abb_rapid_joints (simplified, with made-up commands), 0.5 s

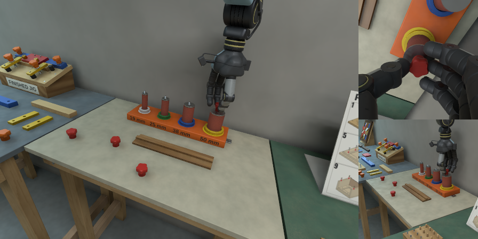R joints 49 44 13 87 -13 49 -41, 633 -488 144, 0 0 -100, 99 17 0, 24, tips 0 -23 175, 30 16 176, 0 24 179, -30 14 176. Torso joints 572. Camera 49 -370 384, 87 2 -49, 9 -99 12
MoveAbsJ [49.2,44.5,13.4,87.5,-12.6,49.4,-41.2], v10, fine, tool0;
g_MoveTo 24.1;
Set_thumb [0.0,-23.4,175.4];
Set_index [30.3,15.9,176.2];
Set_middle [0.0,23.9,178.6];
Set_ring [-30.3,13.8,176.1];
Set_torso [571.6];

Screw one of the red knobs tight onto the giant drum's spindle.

MoveAbsJ [39.7,43.7,-0.8,87.3,0.7,48.7,6.1], v150, fine, tool0;
g_MoveTo 9.1;
Set_thumb [0.0,-13.3,171.9];
Set_index [30.3,15.7,176.2];
Set_middle [0.0,14.4,175.9];
Set_ring [-30.3,14.0,176.0];
